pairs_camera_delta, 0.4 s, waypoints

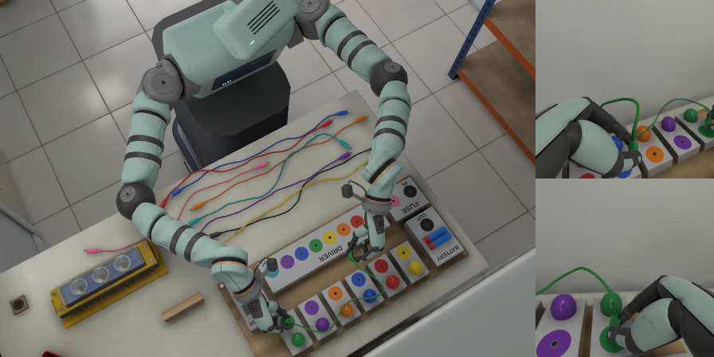R 41 325 1247, 64 30 71, 0 92 -39, 0, tips 14 31 104, 13 49 105, 6 38 53. L 190 169 1220, -53 60 60, -50 -79 34, 2, tips 12 -30 104, 14 -50 105, 6 -38 55. Base. Camera 2180, -1 -39 -92

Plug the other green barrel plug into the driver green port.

R: position x=+0 y=+3 z=+7 rotation rx=+0.2 ry=-0.2 rz=+0.1 thumb thumb_x=+0 thumb_y=+21 thumb_z=-10 index index_x=+4 index_y=-23 index_z=-11 middle middle_x=+0 middle_y=+0 middle_z=+0 | L: position x=+0 y=+0 z=+0 grip=-2 thumb thumb_x=+1 thumb_y=-5 thumb_z=-1 index index_x=+1 index_y=+5 index_z=-1 middle middle_x=+0 middle_y=+0 middle_z=+0 | base forward=+0 left=+0 turn_left=+0.0
